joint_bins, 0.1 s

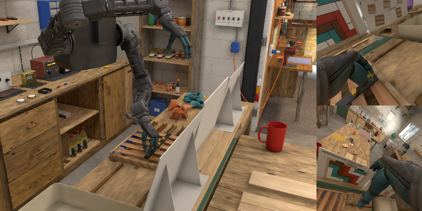R joints 121 17 -100 84 -95 77 -112, 592 9 590, 0 0 -100, 100 0 0, 96, tips 15 -12 123, 21 106 124, 4 106 125, -13 107 122. L joints 14 15 -55 95 -9 -57 68, 467 -43 94, 8 -28 -96, -100 0 -8, 9, tips 15 -34 124, 24 -56 125, 5 -59 125, -10 -43 56. Torso joints 603. Base. Camera 1385 -1105 866, -59 73 -35, 77 63 2

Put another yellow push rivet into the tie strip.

128 128 128 128 128 128 128 255 128 128 128 128 128 128 128 128 128 128 128 128 128 128 128 128 128 128 128 0 128 128 128 128 130 127 129 128 128 128 128 128 128 128 128 128
